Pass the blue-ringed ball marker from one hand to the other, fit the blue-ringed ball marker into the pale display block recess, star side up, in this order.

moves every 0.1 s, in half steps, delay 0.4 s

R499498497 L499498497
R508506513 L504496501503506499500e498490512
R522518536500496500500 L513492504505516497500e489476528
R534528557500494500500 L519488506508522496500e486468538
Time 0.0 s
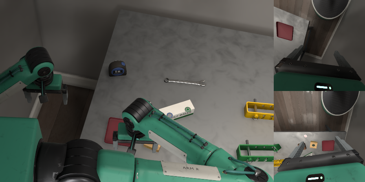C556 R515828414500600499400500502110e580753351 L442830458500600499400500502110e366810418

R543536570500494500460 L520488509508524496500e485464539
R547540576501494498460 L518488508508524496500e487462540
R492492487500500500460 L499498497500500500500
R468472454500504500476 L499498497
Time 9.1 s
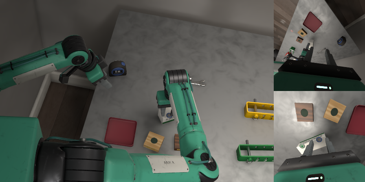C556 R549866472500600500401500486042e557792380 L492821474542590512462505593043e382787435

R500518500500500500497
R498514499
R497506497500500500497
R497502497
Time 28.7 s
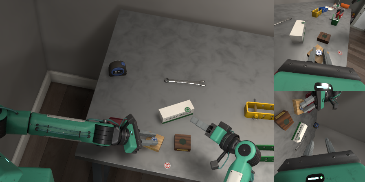C556 R566835447431528567448416482041e564849331 L538875448587546517519500402031e398832438

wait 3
L494474498
L489448496500500500529
L477432493
L465432491
L461438492e464476522
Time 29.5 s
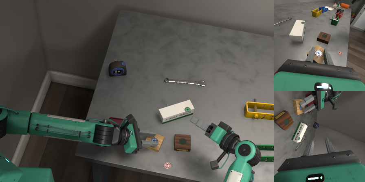C556 R566835447431528567448416482041e564849331 L538873448587546517519500402031e397830439

L467448492e470484516
L481468494e484484510
L493488496
hold
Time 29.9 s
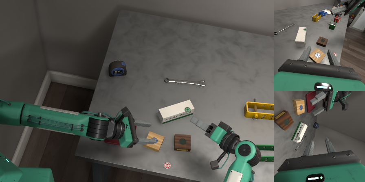C556 R566835447431528567448416482041e564849331 L531859447587546517519499402060e390823445

hold
hold
hold
hold
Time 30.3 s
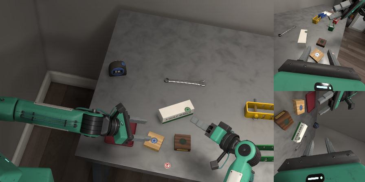C556 R566835447431528567448416482041e564849331 L529855446587546517519500402060e388822446

hold
hold
hold
hold
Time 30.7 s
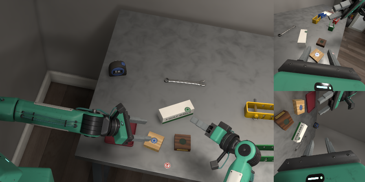C556 R566835447431528567448416482041e564849331 L529855446587546517519499402060e388822446

hold
hold
hold
